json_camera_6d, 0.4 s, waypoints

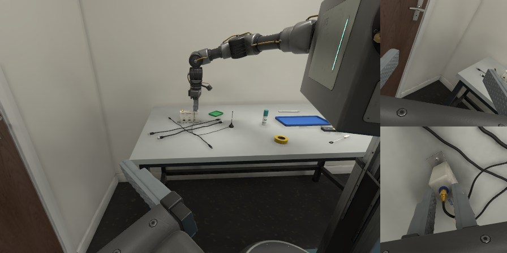R 37 -114 1106, 1 91 41, -21 40 -89, 22. L -102 72 142, -64 -24 73, 74 -44 51, 110. Camera 1232, -1 -92 -40
{"right": {"position": [0.037, -0.114, 1.106], "rotation": [0.977, 0.073, -0.198, -0.211, 0.402, -0.891], "gripper": 0.022}, "left": {"position": [-0.102, 0.072, 0.142], "rotation": [-0.199, -0.866, -0.458, 0.742, -0.439, 0.507], "gripper": 0.110}}

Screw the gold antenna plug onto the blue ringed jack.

{"right": {"position": [0.037, -0.159, 1.086], "rotation": [0.979, 0.071, -0.193, -0.205, 0.402, -0.892], "gripper": 0.031}, "left": {"position": [-0.102, 0.071, 0.142], "rotation": [-0.199, -0.866, -0.458, 0.743, -0.438, 0.506], "gripper": 0.110}}
